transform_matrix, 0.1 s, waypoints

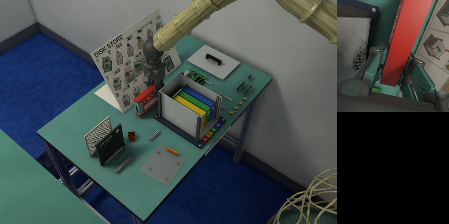R 861 -400 88, 0 -1 -100, 82 -58 1, 26. Base. Camera 699 627 1187, 6 -63 -77, -99 -10 0
matrix: 0.579 0.815 0.001 0.861 0.815 -0.579 -0.009 -0.400 -0.006 0.006 -1.000 0.088; gripper: 0.026
base: 0.000 0.000 0.000

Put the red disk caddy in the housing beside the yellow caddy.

matrix: 0.583 0.812 0.008 0.860 0.812 -0.583 -0.006 -0.400 0.000 0.010 -1.000 0.138; gripper: 0.000
